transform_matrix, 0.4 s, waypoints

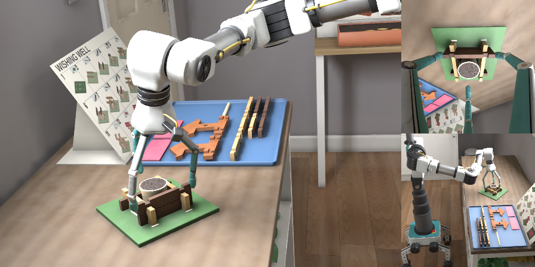R 637 -12 865, 16 -17 -97, 96 26 11, 129, tips 0 -74 199, 65 40 199, -53 31 201. Base. Camera 315 948 1383, 20 -90 -38, -98 -18 -10
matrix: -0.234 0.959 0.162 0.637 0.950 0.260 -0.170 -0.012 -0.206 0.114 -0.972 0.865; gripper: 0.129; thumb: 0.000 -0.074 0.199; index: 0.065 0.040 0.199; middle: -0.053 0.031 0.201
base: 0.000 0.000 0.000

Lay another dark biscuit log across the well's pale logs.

matrix: -0.234 0.959 0.162 0.637 0.950 0.261 -0.170 -0.012 -0.205 0.114 -0.972 0.863; gripper: 0.131; thumb: 0.000 -0.075 0.199; index: 0.066 0.040 0.199; middle: -0.054 0.032 0.201
